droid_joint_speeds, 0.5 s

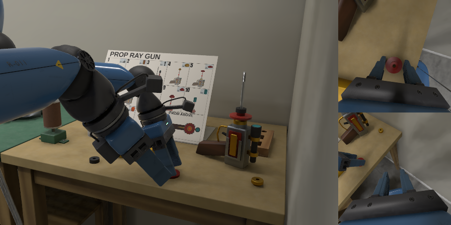R joints -42 -34 123 -30 -64 -126, 327 -131 116, 61 -5 -79, -9 -100 0, 31. L joints -21 0 86 10 -66 153, 464 34 23, 26 -27 -93, -71 -70 0, 49. Torso joints 841. Base. Camera 90 -549 356, 51 82 -27, 85 -52 2

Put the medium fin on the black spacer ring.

[0.00, 0.00, 0.00, 0.00, 0.00, 0.00, 0.67, 0.00, 0.00, 0.00, 0.00, 0.00, 0.00, 0.87, 0.000, 0.000, 0.000, 0.000]
